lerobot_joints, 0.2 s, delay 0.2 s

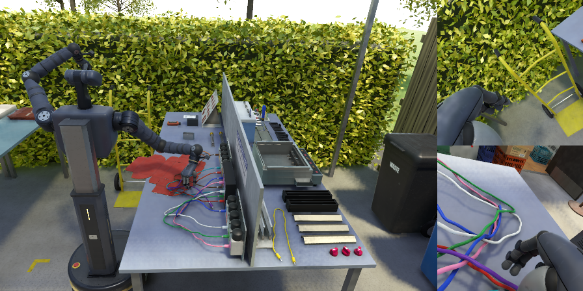R joints 36 24 111 103 99 94 -89, -62 -589 82, -15 -16 -98, -73 69 0, 26, tips 15 26 124, 23 67 125, 6 67 125, -10 40 66, -21 40 59. L joints 129 33 -82 85 91 -99 52, 530 142 589, 0 0 -100, -100 0 0, 96, tips 15 12 123, 21 -106 124, 4 -106 125, -13 -107 122, -28 -104 102. Torso joints 761. Base. Camera -1493 -630 1081, 89 -7 -45, -6 -100 4
{"right_j1.pos": 35.9, "right_j2.pos": 24.1, "right_j3.pos": 110.5, "right_j4.pos": 103.0, "right_j5.pos": 98.7, "right_j6.pos": 94.3, "right_j7.pos": -88.8, "right_grip.pos": 27, "right_thumb_x.pos": 14.6, "right_thumb_y.pos": 26.3, "right_thumb_z.pos": 124.4, "right_index_x.pos": 23.3, "right_index_y.pos": 67.2, "right_index_z.pos": 124.9, "right_middle_x.pos": 6.1, "right_middle_y.pos": 67.0, "right_middle_z.pos": 125.2, "right_ring_x.pos": -9.7, "right_ring_y.pos": 40.2, "right_ring_z.pos": 65.6, "right_little_x.pos": -21.3, "right_little_y.pos": 39.5, "right_little_z.pos": 59.3, "left_j1.pos": 128.7, "left_j2.pos": 33.0, "left_j3.pos": -82.1, "left_j4.pos": 85.3, "left_j5.pos": 90.7, "left_j6.pos": -98.9, "left_j7.pos": 52.4, "left_grip.pos": 100, "left_thumb_x.pos": 15.1, "left_thumb_y.pos": 12.0, "left_thumb_z.pos": 123.1, "left_index_x.pos": 21.1, "left_index_y.pos": -105.7, "left_index_z.pos": 124.2, "left_middle_x.pos": 4.0, "left_middle_y.pos": -106.2, "left_middle_z.pos": 125.3, "left_ring_x.pos": -12.5, "left_ring_y.pos": -106.9, "left_ring_z.pos": 121.5, "left_little_x.pos": -28.1, "left_little_y.pos": -104.4, "left_little_z.pos": 102.2, "t1.pos": 761.1, "forward.pos": 0.0, "left.pos": 0.0, "turn_left.pos": 0.0}

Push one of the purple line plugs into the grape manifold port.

{"right_j1.pos": 35.8, "right_j2.pos": 23.8, "right_j3.pos": 110.9, "right_j4.pos": 102.7, "right_j5.pos": 99.0, "right_j6.pos": 93.8, "right_j7.pos": -88.2, "right_grip.pos": 21, "right_thumb_x.pos": 14.6, "right_thumb_y.pos": 32.3, "right_thumb_z.pos": 124.4, "right_index_x.pos": 23.3, "right_index_y.pos": 64.2, "right_index_z.pos": 124.9, "right_middle_x.pos": 6.0, "right_middle_y.pos": 62.0, "right_middle_z.pos": 125.2, "right_ring_x.pos": -9.7, "right_ring_y.pos": 40.2, "right_ring_z.pos": 65.7, "right_little_x.pos": -21.2, "right_little_y.pos": 39.5, "right_little_z.pos": 59.4, "left_j1.pos": 128.7, "left_j2.pos": 33.0, "left_j3.pos": -82.1, "left_j4.pos": 85.3, "left_j5.pos": 90.7, "left_j6.pos": -98.9, "left_j7.pos": 52.4, "left_grip.pos": 100, "left_thumb_x.pos": 15.1, "left_thumb_y.pos": 12.0, "left_thumb_z.pos": 123.1, "left_index_x.pos": 21.1, "left_index_y.pos": -105.6, "left_index_z.pos": 124.2, "left_middle_x.pos": 4.0, "left_middle_y.pos": -106.2, "left_middle_z.pos": 125.3, "left_ring_x.pos": -12.5, "left_ring_y.pos": -106.9, "left_ring_z.pos": 121.5, "left_little_x.pos": -28.1, "left_little_y.pos": -104.4, "left_little_z.pos": 102.2, "t1.pos": 761.1, "forward.pos": -0.1, "left.pos": 0.0, "turn_left.pos": 0.0}
